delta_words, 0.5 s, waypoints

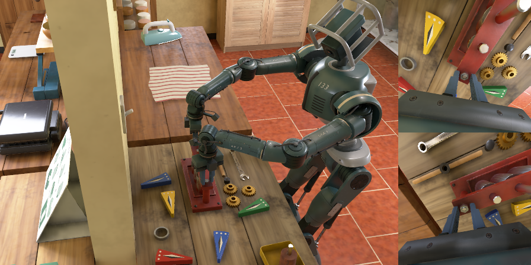R -8 1130 1518, -1 100 0, 4 0 -100, 26. L 40 1132 1271, 0 100 -1, 90 1 44, 26. Base. Camera 1269, 0 58 81, 100 -1 0

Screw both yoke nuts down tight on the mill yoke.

R right 0 tipaway 0 close 26 L left 1 away 1 tipaway 0 close 26 B500500500
